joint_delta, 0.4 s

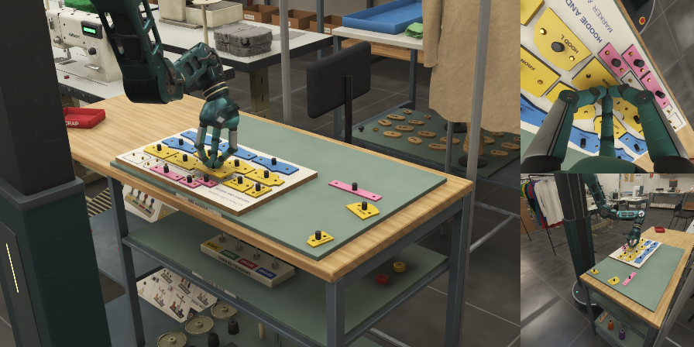R joints -34 16 75 -32 -105 -88, 379 159 60, -22 4 -98, -39 91 12, 6, tips 0 -11 152, 9 5 152, -11 6 152. Torso joints 811. Base. Camera -480 -1097 725, 56 71 -42, 77 -64 -5

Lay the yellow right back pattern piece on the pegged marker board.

R499503469502522518499t500499500i501500500m499500500 B500500500
